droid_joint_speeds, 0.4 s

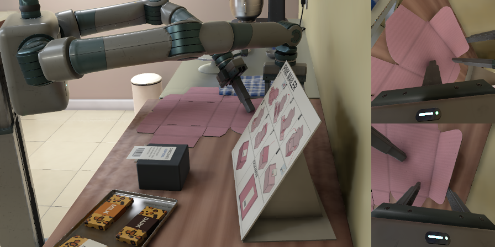R joints 100 25 -113 47 -69 84 -46, 788 -310 31, -4 2 -100, 90 -43 -4, 83. L joints 97 5 -111 76 -80 33 -92, 724 -189 16, 27 -58 -77, 24 -73 64, 0. Torso joints 652. Base. Camera 195 -1678 619, 18 91 -38, 97 -22 -6

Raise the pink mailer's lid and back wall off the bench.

[0.03, -0.16, -0.07, -0.01, 0.02, -0.11, 0.12, 0.92, 0.00, 0.00, 0.00, 0.00, 0.00, 0.00, -0.01, 1.00, 0.001, 0.000, 0.000, 0.000]
